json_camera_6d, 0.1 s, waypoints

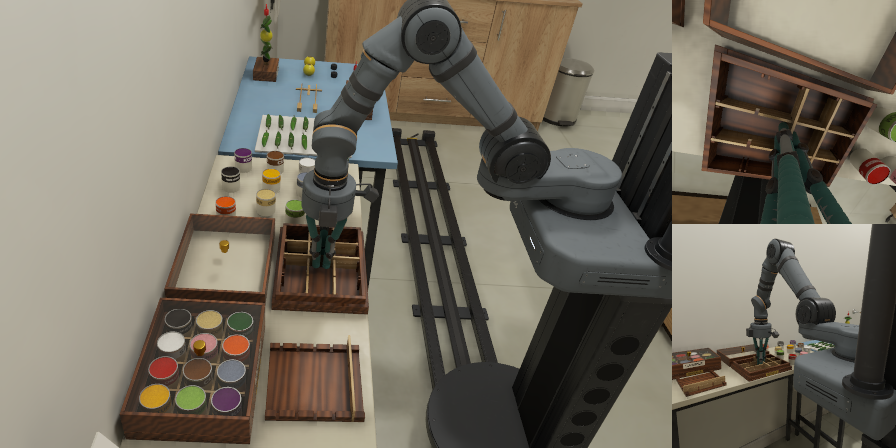R -30 76 1183, -10 78 61, -86 -37 34, 9. Base. Camera 802, 7 -80 -60
{"arm": {"position": [-0.030, 0.076, 1.183], "rotation": [-0.496, 0.498, -0.712, -0.863, -0.372, 0.341], "gripper": 0.009}, "base": [0.000, 0.000, 0.000]}

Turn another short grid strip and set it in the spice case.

{"arm": {"position": [-0.031, 0.079, 1.186], "rotation": [-0.495, 0.497, -0.713, -0.863, -0.373, 0.339], "gripper": 0.000}, "base": [0.000, 0.000, 0.000]}
